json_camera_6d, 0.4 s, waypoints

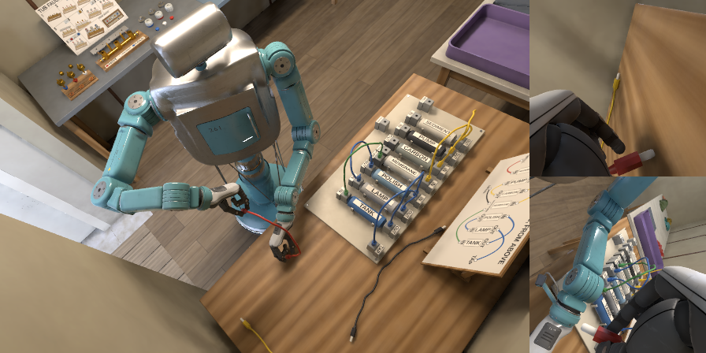R -65 102 925, 51 65 56, 67 -71 23, 3, tips 16 35 124, 16 60 125, 7 45 62. L 84 287 1115, 45 81 38, 68 -59 44, 17, tips 15 -24 124, 15 -69 125, 7 -43 74. Base. Camera 1147, -20 -46 -87
{"right": {"position": [-0.065, 0.102, 0.925], "rotation": [-0.546, -0.256, 0.798, 0.665, -0.711, 0.227], "gripper": 0.003, "thumb": [0.016, 0.035, 0.124], "index": [0.016, 0.060, 0.125], "middle": [0.007, 0.045, 0.062]}, "left": {"position": [0.084, 0.287, 1.115], "rotation": [-0.578, -0.059, 0.814, 0.680, -0.586, 0.441], "gripper": 0.017, "thumb": [0.015, -0.024, 0.124], "index": [0.015, -0.069, 0.125], "middle": [0.007, -0.043, 0.074]}, "base": [0.000, 0.000, 0.000]}

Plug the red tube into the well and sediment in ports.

{"right": {"position": [-0.065, 0.102, 0.925], "rotation": [-0.546, -0.255, 0.798, 0.665, -0.711, 0.227], "gripper": 0.000, "thumb": [0.018, 0.050, 0.119], "index": [0.018, 0.045, 0.120], "middle": [0.007, 0.045, 0.063]}, "left": {"position": [0.085, 0.286, 1.116], "rotation": [-0.588, -0.083, 0.805, 0.682, -0.587, 0.437], "gripper": 0.012, "thumb": [0.016, -0.028, 0.124], "index": [0.015, -0.065, 0.125], "middle": [0.007, -0.043, 0.074]}, "base": [0.000, 0.000, 0.000]}
